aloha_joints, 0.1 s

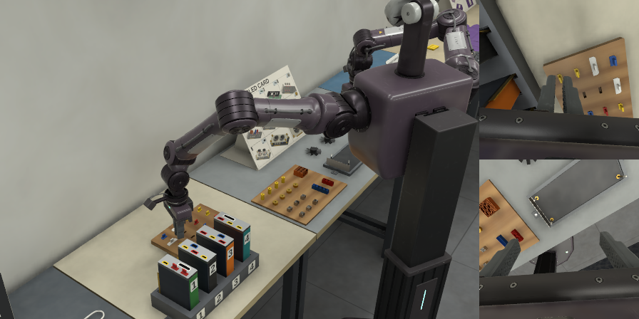R joints 112 36 -115 104 -74 14 156, 476 -158 238, 0 0 -100, 0 -100 0, 110. L joints 15 109 -63 93 -42 16 0, 249 624 106, 0 0 -100, 100 5 0, 10. Torso joints 846. Base. Camera -1051 1032 1221, 77 -36 -53, -42 -91 0
[0.262, 1.897, -1.095, 1.621, -0.740, 0.278, 0.001, 0.09, 1.949, 0.630, -2.010, 1.812, -1.295, 0.244, 2.720, 1.00, 0.846, 0.000, 0.000, 0.000]

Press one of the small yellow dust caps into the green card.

[0.278, 1.768, -1.044, 1.545, -0.813, 0.209, 0.232, 0.09, 1.949, 0.630, -2.010, 1.813, -1.295, 0.244, 2.720, 1.00, 0.846, 0.000, 0.000, 0.000]
